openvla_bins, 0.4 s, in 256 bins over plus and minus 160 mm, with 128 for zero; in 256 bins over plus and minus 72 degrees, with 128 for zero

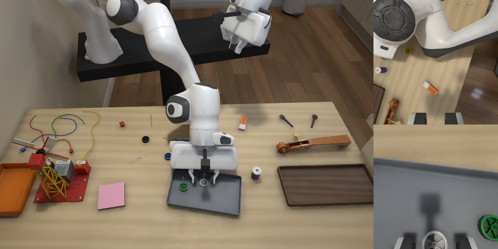R 51 165 808, -1 100 10, -100 -2 2, 40. L 150 -237 824, -32 84 44, -32 -53 79, 18. Camera 738, -1 -66 -75

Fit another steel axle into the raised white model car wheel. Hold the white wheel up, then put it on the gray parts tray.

128 97 117 128 128 128 127 128 128 128 128 128 128 57
